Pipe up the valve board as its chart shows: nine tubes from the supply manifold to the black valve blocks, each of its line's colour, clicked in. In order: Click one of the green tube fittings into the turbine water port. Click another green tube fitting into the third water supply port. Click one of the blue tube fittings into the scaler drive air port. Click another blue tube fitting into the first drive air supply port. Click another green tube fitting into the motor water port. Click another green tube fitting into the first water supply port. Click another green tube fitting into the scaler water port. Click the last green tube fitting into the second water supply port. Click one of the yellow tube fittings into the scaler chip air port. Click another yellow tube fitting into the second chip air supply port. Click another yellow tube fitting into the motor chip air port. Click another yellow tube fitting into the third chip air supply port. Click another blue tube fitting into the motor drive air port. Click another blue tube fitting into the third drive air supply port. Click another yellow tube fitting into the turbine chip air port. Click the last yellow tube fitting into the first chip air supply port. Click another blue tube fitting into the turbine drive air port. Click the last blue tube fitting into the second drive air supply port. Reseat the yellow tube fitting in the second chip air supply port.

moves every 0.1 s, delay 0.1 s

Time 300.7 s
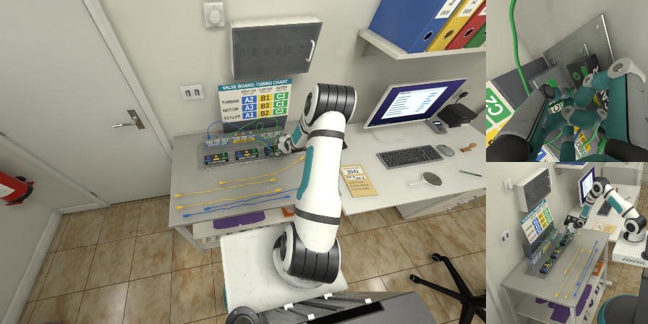C554 R562701437498571570406522475015t500496644i526492608m516521608r494514647l520507593e556567345

hold
hold
hold
hold
hold
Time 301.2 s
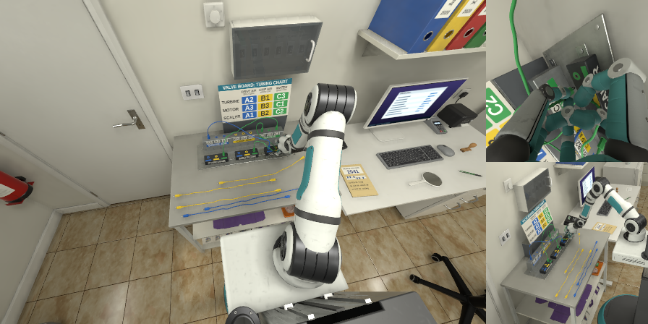C554 R562701437498571570406522475015t500496644i526492608m516521608r494514647l520507593e556567345

hold
hold
hold
hold
hold
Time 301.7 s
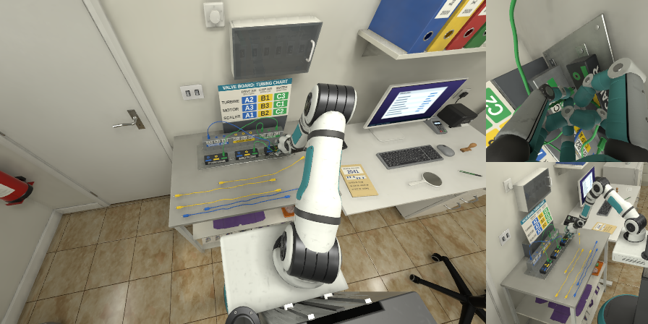C554 R562701437498571570406522475015t500496644i526492608m516521608r494514647l520507593e556567345

hold
hold
hold
hold
R507502498504502502500
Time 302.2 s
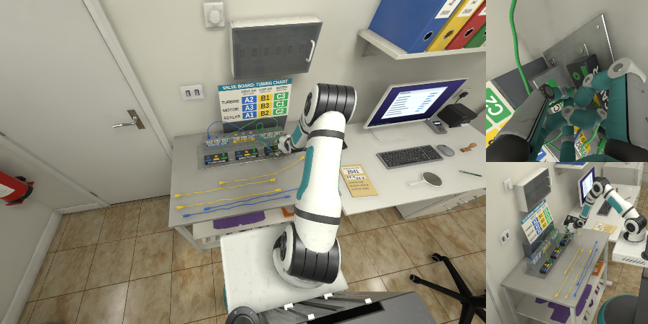C554 R562701437498571570406522475015t500496644i526492608m516521608r494514647l520507593e556567345

R512504497508504504500
R511505498506504503500
R506504499
R502503499
R501502499
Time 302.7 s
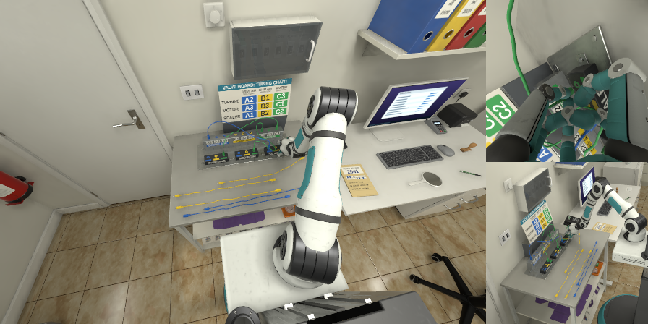C554 R566703437499566575404520481015t500496644i526492608m516521608r494514647l520507593e559570346

R500503499
R500504499
hold
R500501499
hold
